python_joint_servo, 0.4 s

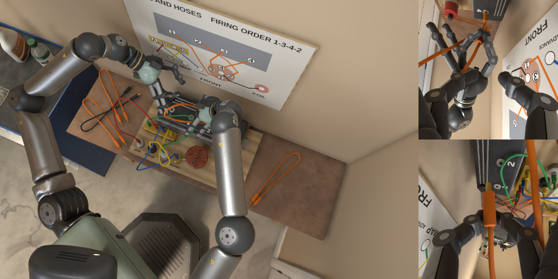R joints 114 -8 -104 52 -50 44 -43, 612 228 307, -2 59 -81, -83 -47 -31, 0, tips 0 -8 146, 23 98 133, 0 7 148, -23 102 130. L joints 122 69 -93 94 -68 37 -19, 587 299 405, 38 -66 -64, 88 47 3, 25, tips 0 22 145, 23 -101 131, 0 -21 147, -23 -106 126. Torso joints 701. Base. Camera 349 -110 1309, 20 22 -96, 73 -68 0
right.servo_j([1.989, -0.132, -1.820, 0.914, -0.876, 0.764, -0.745])
right.gripper.move(0.000)
right.move_thumb(0.000, -0.008, 0.146)
right.move_index(0.023, 0.098, 0.133)
right.move_middle(0.000, 0.007, 0.148)
right.move_ring(-0.023, 0.102, 0.130)
left.servo_j([2.132, 1.211, -1.616, 1.639, -1.189, 0.652, -0.334])
left.gripper.move(0.025)
left.move_thumb(0.000, 0.022, 0.145)
left.move_index(0.023, -0.101, 0.131)
left.move_middle(0.000, -0.021, 0.147)
left.move_ring(-0.023, -0.106, 0.126)
torso.move(0.701)
base.move(0.000, 0.000, 0.000)

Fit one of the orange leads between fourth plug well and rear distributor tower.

right.servo_j([1.992, -0.117, -1.816, 0.931, -0.879, 0.761, -0.747])
right.gripper.move(0.017)
right.move_thumb(0.000, -0.019, 0.145)
right.move_index(0.023, 0.103, 0.129)
right.move_middle(0.000, 0.017, 0.147)
right.move_ring(-0.023, 0.103, 0.129)
left.servo_j([2.134, 1.208, -1.618, 1.627, -1.198, 0.671, -0.346])
left.move_thumb(0.000, 0.023, 0.144)
left.move_index(0.023, -0.102, 0.129)
left.move_ring(-0.023, -0.115, 0.113)
